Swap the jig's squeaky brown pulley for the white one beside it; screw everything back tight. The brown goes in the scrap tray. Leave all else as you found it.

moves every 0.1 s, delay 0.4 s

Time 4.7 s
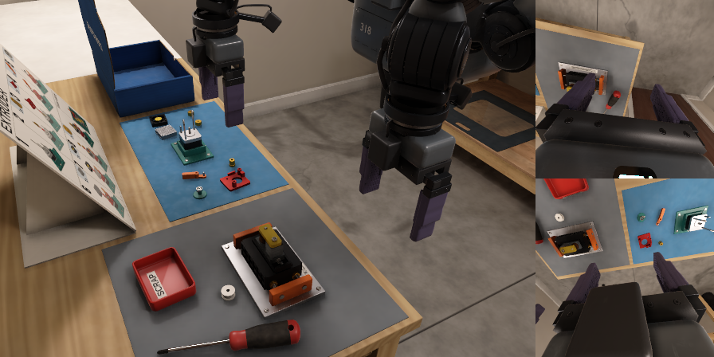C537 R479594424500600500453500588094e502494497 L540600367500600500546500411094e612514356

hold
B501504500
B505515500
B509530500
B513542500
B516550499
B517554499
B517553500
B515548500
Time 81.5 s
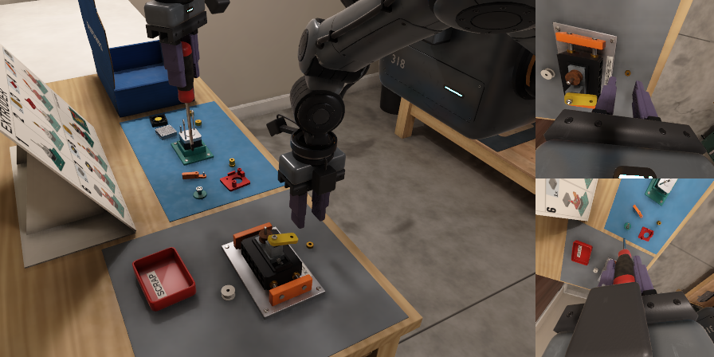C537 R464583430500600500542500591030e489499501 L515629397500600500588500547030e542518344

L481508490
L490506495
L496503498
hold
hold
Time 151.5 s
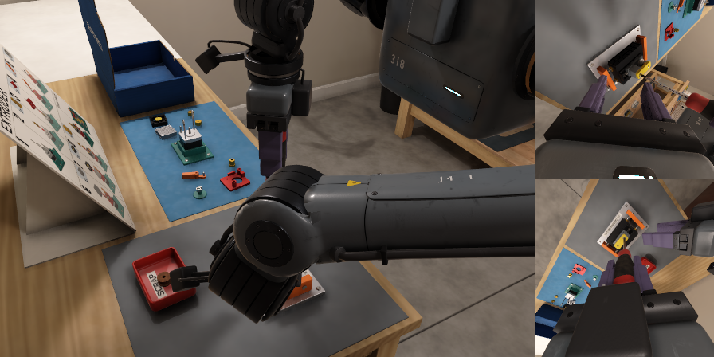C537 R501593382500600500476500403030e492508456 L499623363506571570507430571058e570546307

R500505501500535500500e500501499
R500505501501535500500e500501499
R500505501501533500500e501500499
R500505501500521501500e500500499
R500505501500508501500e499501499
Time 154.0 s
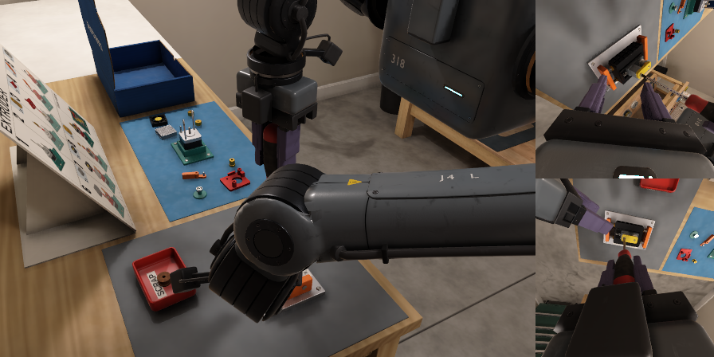C537 R501593382500600499424500565030e491509456 L499622362506572569502431572058e570545307

R506495489502485504500 L503474489495476479500
R508494485502478506500e528488482 L505473492498475478500e497483507
R511495482502472508500 L506471494501475478500e500480507
R512497482502470509500 L506470496504476478500e502481506
R511498484501469510500 L505471498506476479500e504485504
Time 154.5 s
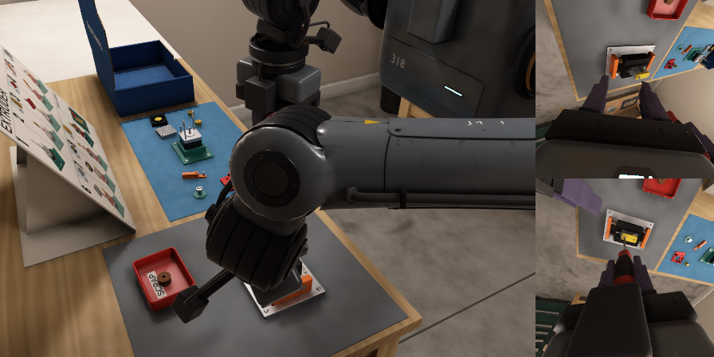C537 R502589381499600500419499559030e494506455 L499612353503581558457448574052e572539308

R510498487499468510500 L504473500508476480500e509493499
R510499490498468510500 L504480503509478483500
R509500492497469509500 L503488506509481486500
R506502493496469509500 L501496507508486490500
R503503495496469508500 L500501507505492494500
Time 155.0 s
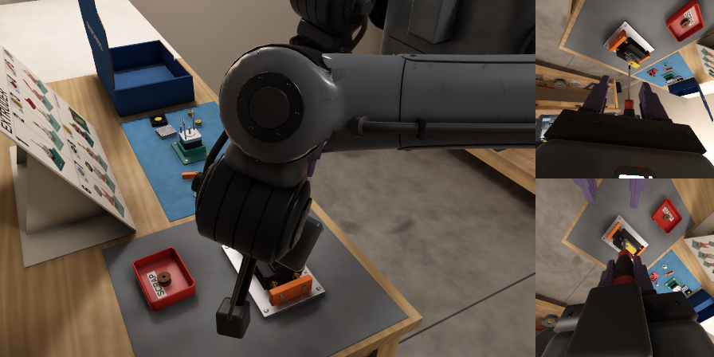C537 R507586372483598500402483509030e510500446 L502595349509577564409479537052e573529311

R500505497495469508500e492493518 L500503505502496497500
R498506497493469507500e487494522 L500503504
R495507498492468506500e479499524 L500503503
R491508498492468505500e472504525 L499502503
R487508496492469504500e469509525 L499502503
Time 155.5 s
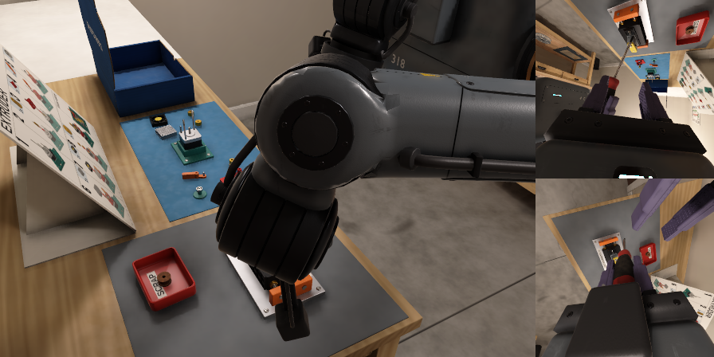C537 R511587367471594480419465453030e512495450 L503589352504565576400499505052e578536306

R486508495491471503500e467513525 L500503503
R487507496492475502500e470514522 L501506506
R489505497494481501500 L501508510
R494503499497489501500 L501511513
L501513516
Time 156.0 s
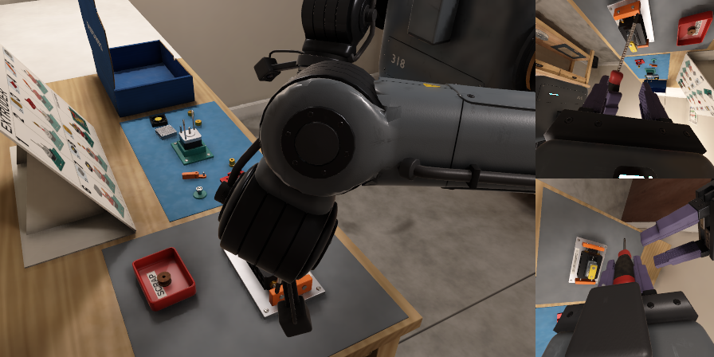C537 R508591365482586452463449422030e501496463 L503591354503565576400500504052e579538305

R500500500 L501513515
L500510512501500500460
L500506506501500500460
L500502502500500501460
hold
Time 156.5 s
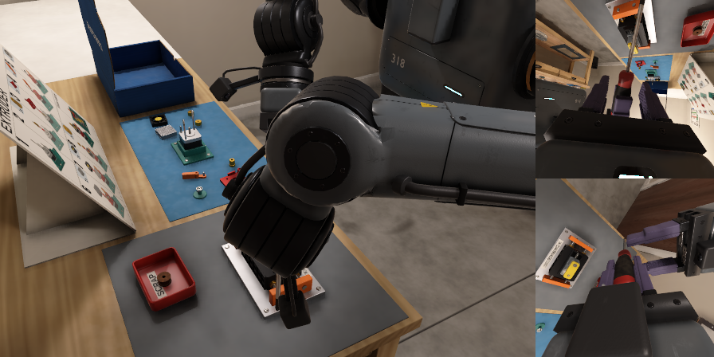C537 R503593364497581441488441420030e490501470 L503596360504565576400500504052e579542304

L500500500500500500460
L500500500500500499467
hold
hold
L500500500500500500500
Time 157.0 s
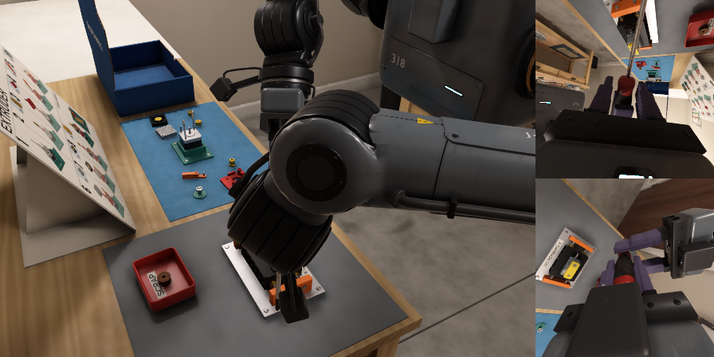C537 R503593364496581441488441420030e491501470 L503599363503564577400499505040e579545303

hold
hold
R500500500500500500520
hold
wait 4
R500495504
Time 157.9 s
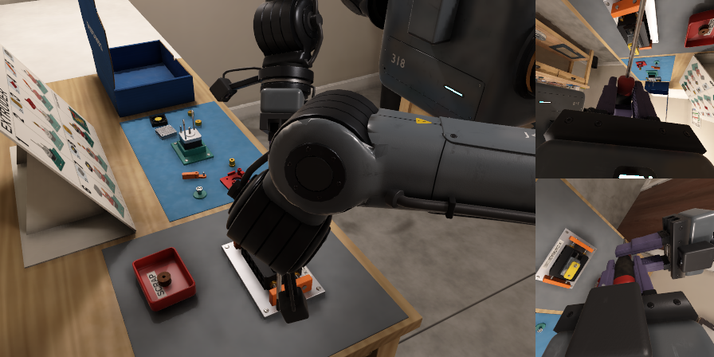C537 R503594364497581441488441420030e490501470 L503599363503564577400500504028e579545304

R501484512
R500474521
R499468528e507485539 L500500500
R496468533e508487545 L499503498498503500500
R492472537e505492549 L498508496494509501500
